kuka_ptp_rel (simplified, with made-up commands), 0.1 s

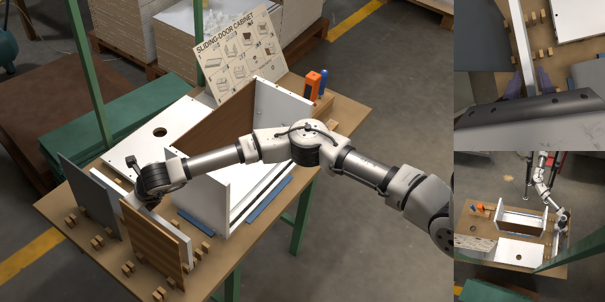R joints 11 85 -99 64 -117 64 62, 950 224 136, 50 -1 -87, -1 -100 1, 34. Torso joints 671. Base. Camera 303 640 1114, 43 -54 -72, -78 -62 1

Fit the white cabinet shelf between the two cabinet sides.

PTP_REL {A1 -0.32, A2 -0.28, A3 -0.06, A4 -0.74, A5 -0.03, A6 -0.35, A7 -0.28}
